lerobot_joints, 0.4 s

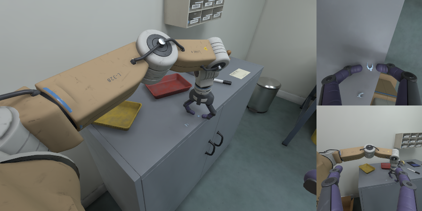R joints 120 53 -98 144 -2 -7 -154, 278 3 353, 15 99 -7, 98 -15 -8, 126, tips 0 -74 146, 0 74 147. L joints 102 11 -125 39 -68 25 -129, 572 302 -1, 14 4 -99, 30 -95 0, 29, tips 0 23 130, 0 -23 130. Torso joints 406. Camera 92 60 467, 55 55 -63, 71 -71 0
{"right_j1.pos": 120.3, "right_j2.pos": 53.3, "right_j3.pos": -97.9, "right_j4.pos": 144.5, "right_j5.pos": -2.2, "right_j6.pos": -7.4, "right_j7.pos": -153.8, "right_grip.pos": 100, "right_thumb_x.pos": 0.0, "right_thumb_y.pos": -74.4, "right_thumb_z.pos": 146.1, "right_index_x.pos": 0.0, "right_index_y.pos": 73.6, "right_index_z.pos": 146.7, "left_j1.pos": 101.6, "left_j2.pos": 11.3, "left_j3.pos": -125.4, "left_j4.pos": 39.4, "left_j5.pos": -67.7, "left_j6.pos": 25.0, "left_j7.pos": -129.5, "left_grip.pos": 23, "left_thumb_x.pos": 0.0, "left_thumb_y.pos": 22.8, "left_thumb_z.pos": 130.2, "left_index_x.pos": 0.0, "left_index_y.pos": -22.6, "left_index_z.pos": 130.3, "t1.pos": 406.4}

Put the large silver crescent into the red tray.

{"right_j1.pos": 120.3, "right_j2.pos": 53.3, "right_j3.pos": -97.9, "right_j4.pos": 144.5, "right_j5.pos": -2.2, "right_j6.pos": -7.4, "right_j7.pos": -153.8, "right_grip.pos": 100, "right_thumb_x.pos": 0.0, "right_thumb_y.pos": -74.4, "right_thumb_z.pos": 146.1, "right_index_x.pos": 0.0, "right_index_y.pos": 73.6, "right_index_z.pos": 146.8, "left_j1.pos": 101.6, "left_j2.pos": 11.3, "left_j3.pos": -125.4, "left_j4.pos": 39.4, "left_j5.pos": -67.7, "left_j6.pos": 25.0, "left_j7.pos": -129.5, "left_grip.pos": 15, "left_thumb_x.pos": 0.0, "left_thumb_y.pos": 18.8, "left_thumb_z.pos": 130.2, "left_index_x.pos": 0.0, "left_index_y.pos": -17.6, "left_index_z.pos": 130.3, "t1.pos": 406.4}
